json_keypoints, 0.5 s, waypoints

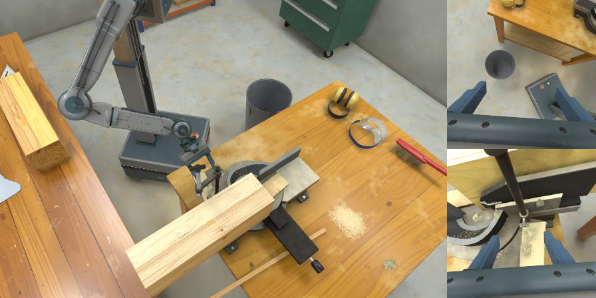R 390 -570 872, 53 -38 -76, -70 -70 -13, 70. L 443 387 1322, 28 -29 -92, -52 -84 11, 110. Camera 526 -1190 1962, -6 56 -82, 99 17 4
{"right": {"points": [326.8, -524.4, 962.8, 421.5, -538.7, 877.7, 358.6, -601.9, 865.8]}, "left": {"points": [410.0, 422.6, 1431.8, 409.0, 332.3, 1329.4, 477.0, 442.1, 1314.5]}}

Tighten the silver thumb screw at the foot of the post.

{"done": true}
